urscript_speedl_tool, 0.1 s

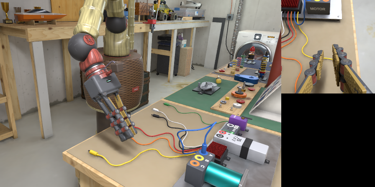R -23 324 557, 52 78 -37, -54 -4 -84, 20. Base. Camera 418, 1 35 94, 100 -4 0

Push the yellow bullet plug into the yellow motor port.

speedl(in_tool([-0.171, 0.089, -0.021, 0.09, -1.14, -0.06]), a=5)
rq_move(216)
set_base([0.000, 0.000, 0.00])
